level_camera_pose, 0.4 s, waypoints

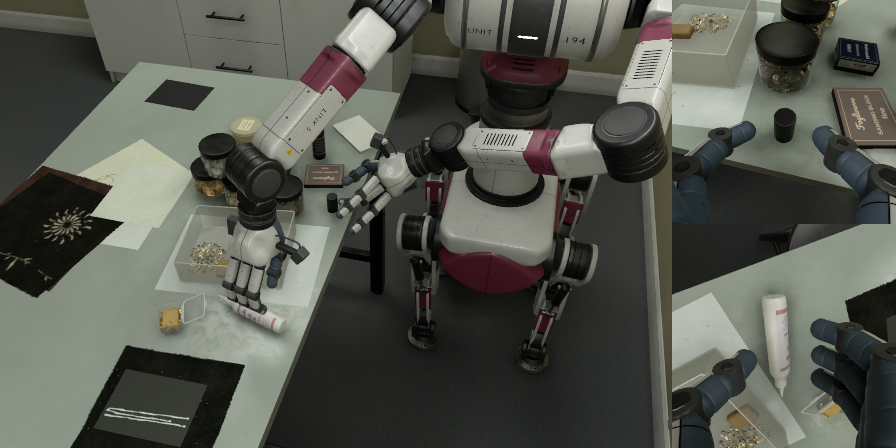R -166 854 735, -7 99 -14, -50 -16 -85, 44, tips 0 -31 145, 23 29 147, 0 30 146, -23 29 146. L -17 884 1021, -87 49 8, 11 2 99, 45, tips 0 32 145, 23 -102 129, 0 -31 147, -23 -102 129. Camera 1670, -3 69 72, 100 5 0
R459713434493599486450484415044t500500500i500500500m500500500r500500500 L496721505413549508511502599045t500500500i500500500m500500500r500500500

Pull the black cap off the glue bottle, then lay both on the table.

R462696440484594471452467419044m500499500 L512706504413549509511501599045
